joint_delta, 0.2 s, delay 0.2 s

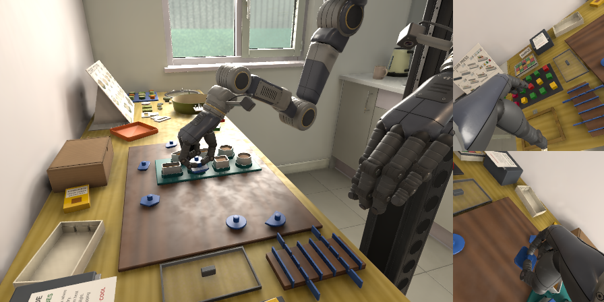R joints -2 27 -11 88 2 -76 5, 569 -111 961, 1 0 -100, 99 15 1, 2, tips 17 34 106, 18 57 108, 7 44 63, -10 41 57, -22 41 52. L joints 71 48 -61 123 44 -98 21, 432 286 1099, 0 0 -100, -100 0 0, 96, tips 15 12 123, 21 -106 124, 4 -106 125, -13 -107 122, -28 -104 102. Torso joints 687. Base. Camera 745 477 1278, -36 -84 -41, -92 40 -1

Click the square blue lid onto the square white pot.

R563401527630512462440498t500507497i501492496m500501499r499501499l500501499 L500500500500499500500500 B500500500
